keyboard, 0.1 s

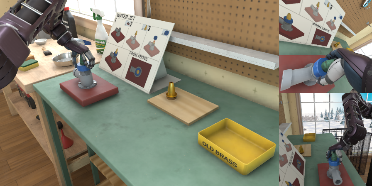R -260 390 1013, 0 100 0, 99 0 -12, 55, tips 12 6 104, 18 75 106, 3 73 106, -11 71 102, -23 68 93. Base. Camera 515, -3 47 88, 100 7 0

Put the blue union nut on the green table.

> x18 thumb 1 15 -5 index 0 -9 -2 middle 1 -5 -1
